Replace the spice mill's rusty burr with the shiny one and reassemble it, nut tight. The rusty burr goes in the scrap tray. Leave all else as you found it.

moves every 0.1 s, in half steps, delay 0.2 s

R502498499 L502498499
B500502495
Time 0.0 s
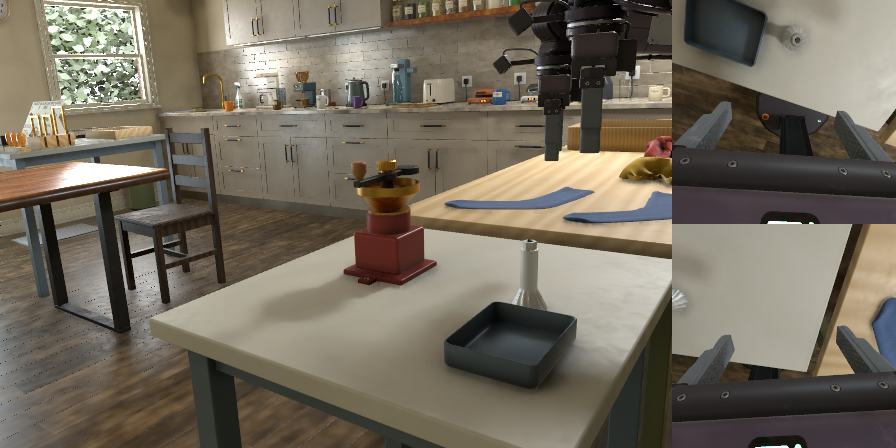C513 R590532493500600500540500592110e673491466 L577520430500600500540500592110e645490378

B502506482
L501500498 B504512466
B505518452
B506521441
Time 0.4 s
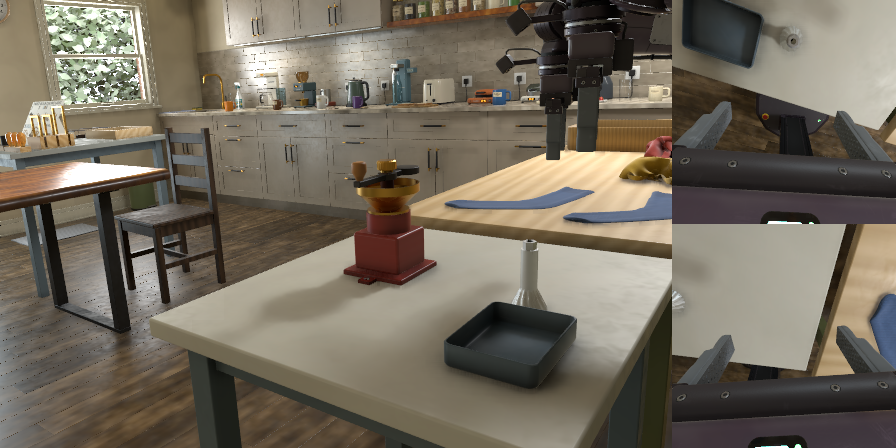C513 R591531494500600500542500591110e673491465 L577520432500600500542500591110e643490377

B507523435
B507523435
B507522440
B506518449
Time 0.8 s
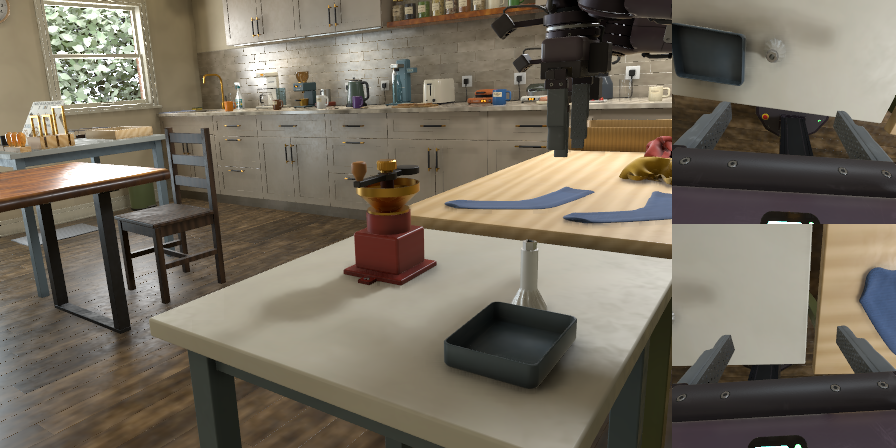C513 R600531500500600500559500581110e675491457 L574520441500600500559500581110e631490376

R502500499 B504513461
B502508477
hold
hold
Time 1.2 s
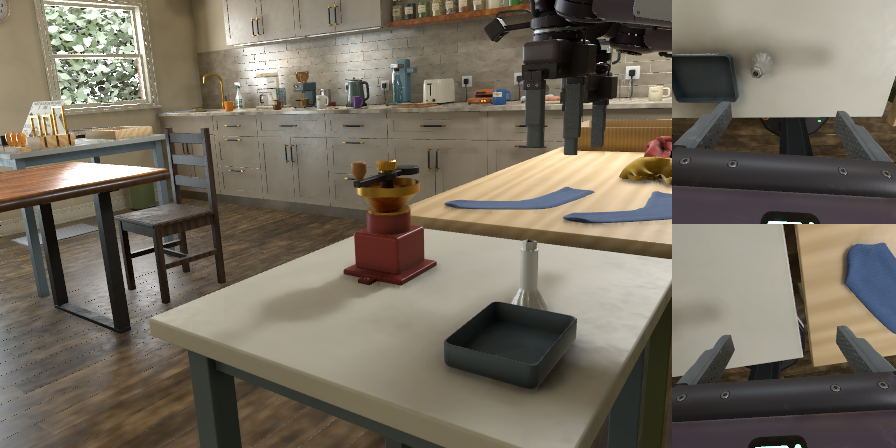C513 R607532503500600500570500572110e676491449 L573520449500600500570500572110e619490376

hold
hold
hold
hold
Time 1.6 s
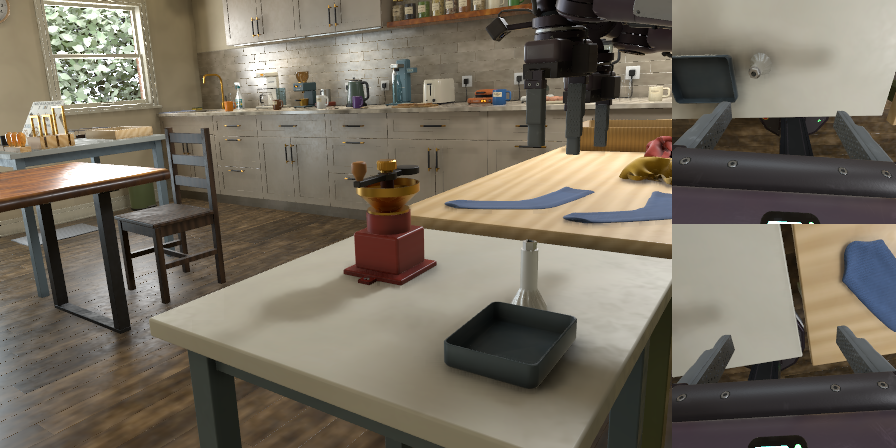C513 R608532503500600500570500571110e676491449 L574520449500600500570500571110e618490376

hold
hold
hold
L485498512500496500460
L464498526500490500460
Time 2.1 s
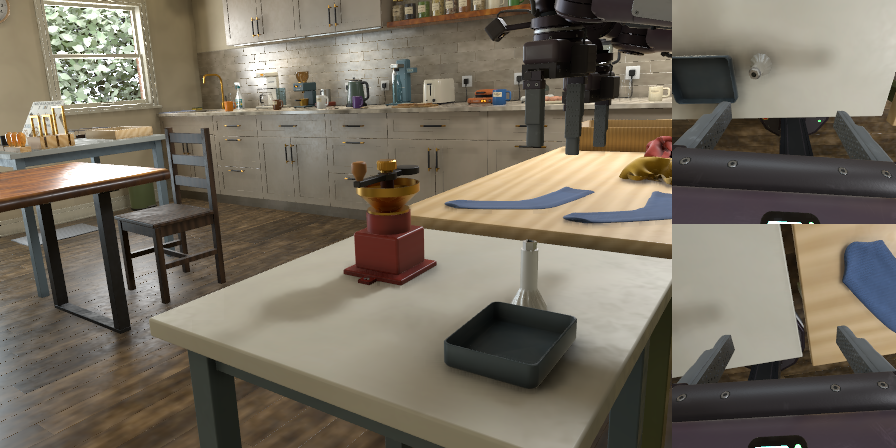C513 R608532504500600500570500571110e676491449 L574520449500600500570500571110e618490376

L441498543500484500460
L425496553500482500500
L418494559501480502500
L417494561502480501466
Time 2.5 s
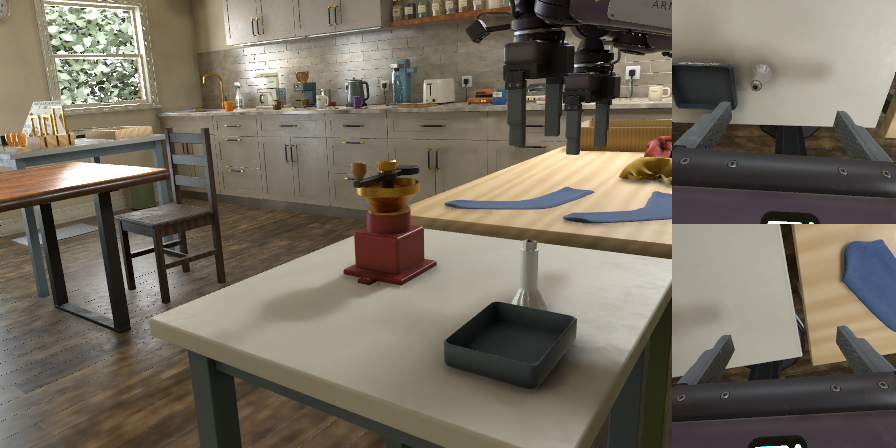C513 R608532503500600500570500571110e676491449 L568520453500600500566500575110e612491383

L417492561502482501500
L418490559501484502500
L416492559501486502500
L416492559501486502500
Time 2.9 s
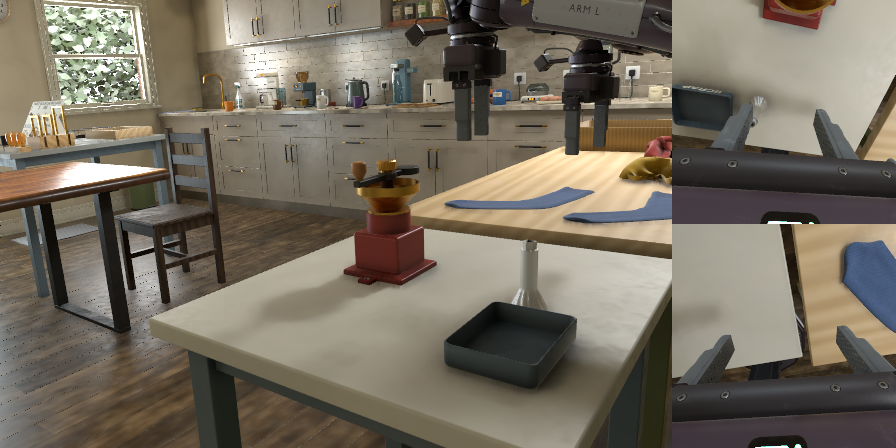C513 R608532504500600500570500571110e676491449 L547519469501600500553500585065e597488398

L418494559502488501500
L424494555502492501500
L440496541501494502500
L461496525
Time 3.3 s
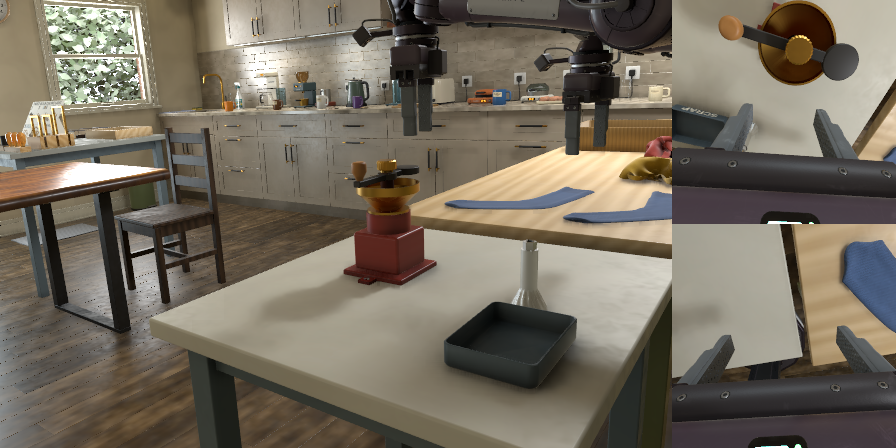C513 R608532504500600500570500571110e676491448 L529518483500600500544500590065e581479411

L482498511
hold
hold
hold
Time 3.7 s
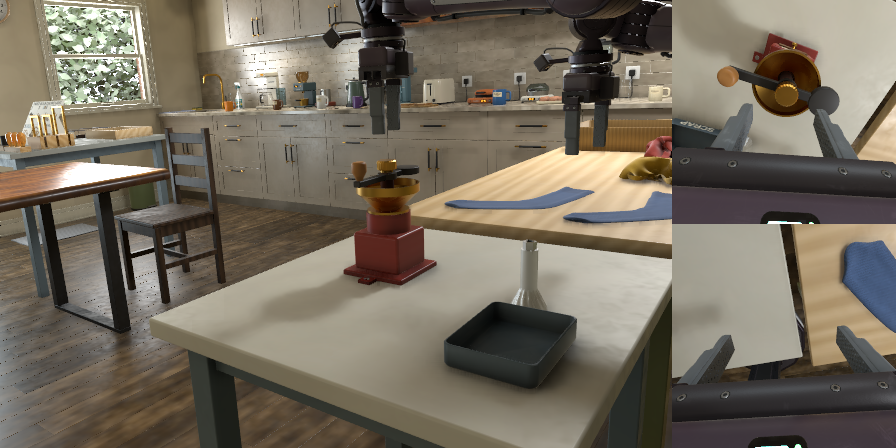C513 R608532504500600500570500571110e676491448 L519517490500600499541501591065e573471417

hold
hold
hold
L503498497
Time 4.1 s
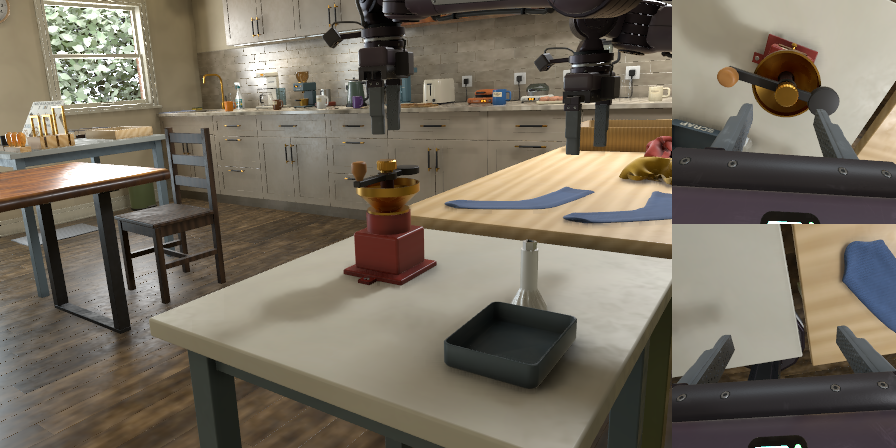C513 R608532503500600500570500571110e676491448 L519517490500600500541500591065e573471417

hold
hold
hold
L502510499500546500481
L501520502500592500500
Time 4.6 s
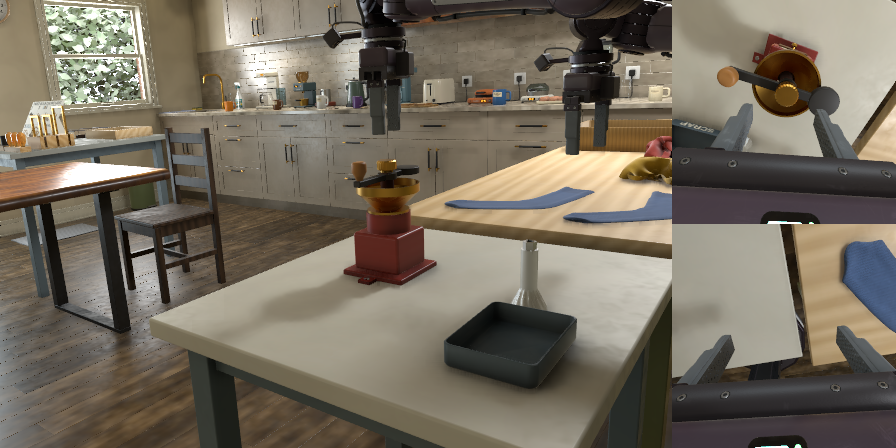C513 R608532504500600500570500571110e676491448 L519517490500600500541500591065e573471417

L500524500499606498500
L500524500499608498500
L502522499502608499500
L502522499502606499500e464468505
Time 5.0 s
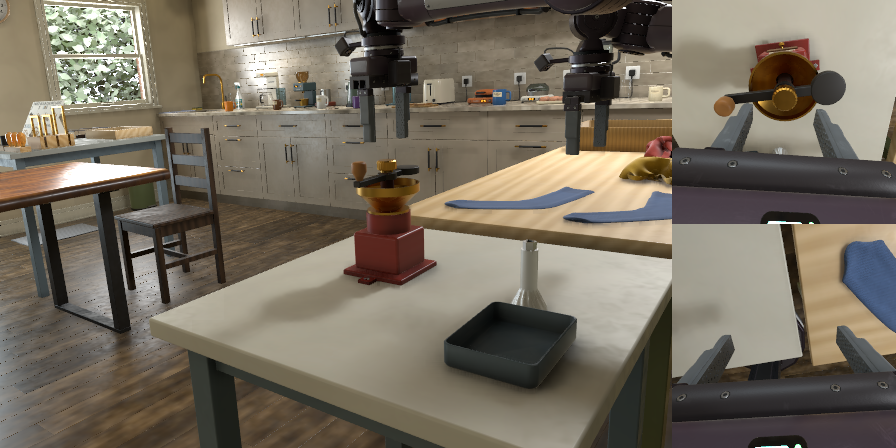C513 R608532504500600500570500571110e676491448 L519521490500600499583500556060e571469417

L502520499500606500500
L501518498500608500500
L501516498500606500500
L503514497500606500500
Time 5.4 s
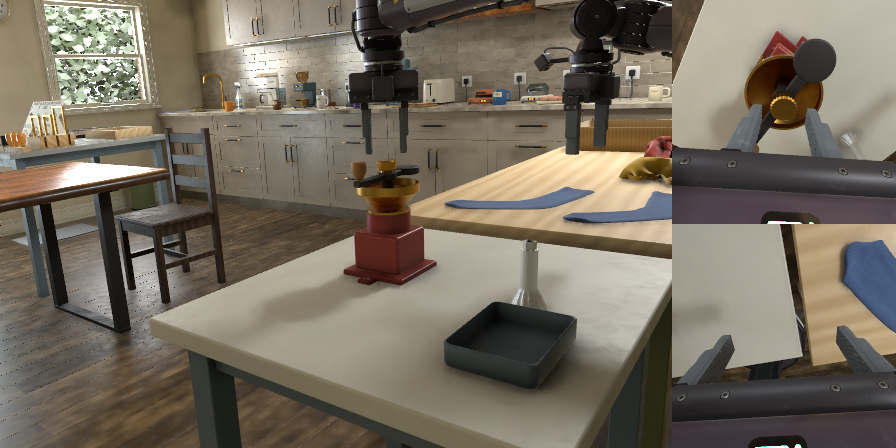C513 R608532504500600500570500571110e676491448 L519527491500600500597500476046e564464418

L503512497500606500500
L503510497502606499500
L501506498502608499500
L503504497500608500500
